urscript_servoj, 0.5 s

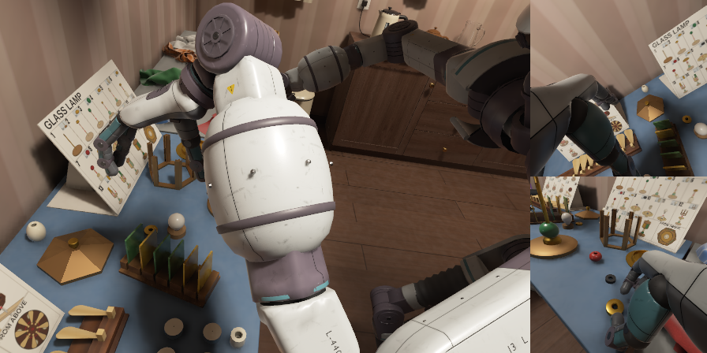R joints 95 82 -94 91 141 -35 -45, 629 -488 766, -11 41 -90, 91 40 7, 23, tips 24 28 133, 25 88 135, 9 54 92. L joints 95 31 -40 109 44 -108 46, 769 127 1112, 0 0 -100, -100 0 0, 119, tips 22 14 152, 30 -130 154, 6 -130 154. Torso joints 408. Base. Camera 618 588 1481, -4 -79 -61, -99 -6 14
servoj([1.6499, 1.4295, -1.6393, 1.5931, 2.4596, -0.6193, -0.7830]) # right
rq_move(206) # right
set_thumb([0.024, 0.028, 0.133]) # right
set_index([0.025, 0.088, 0.135]) # right
set_middle([0.009, 0.054, 0.092]) # right
servoj([1.6519, 0.5474, -0.6976, 1.9048, 0.7598, -1.8861, 0.8105]) # left
rq_move(0) # left
set_thumb([0.022, 0.014, 0.152]) # left
set_index([0.030, -0.130, 0.154]) # left
set_middle([0.006, -0.130, 0.154]) # left
set_torso([0.408])
set_base([0.000, 0.000, 0.0000])

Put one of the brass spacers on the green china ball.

servoj([1.6119, 1.4152, -1.6378, 1.5942, 2.4810, -0.5836, -0.8154]) # right
rq_move(202) # right
set_thumb([0.024, 0.026, 0.133]) # right
set_index([0.024, 0.089, 0.135]) # right
set_middle([0.009, 0.054, 0.093]) # right
servoj([1.6525, 0.5463, -0.6985, 1.9028, 0.7590, -1.8856, 0.8100]) # left
set_base([0.000, 0.000, 0.0001])
